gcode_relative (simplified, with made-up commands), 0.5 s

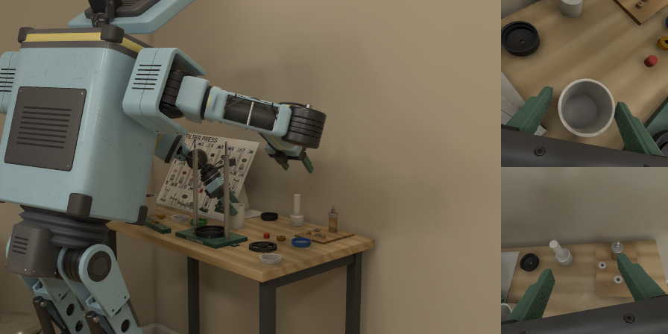R 567 -317 223, 73 -5 -68, -7 -100 0, 80. L 565 -87 62, 25 -57 -79, -91 -40 0, 79. Base. Camera -1264 -1317 570, 83 53 -16, 54 -84 0

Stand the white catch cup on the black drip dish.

T2 G91 G1 X0.2 Y-0.4 Z-0.3 A0.6 B-0.2 C0.0 S29.2
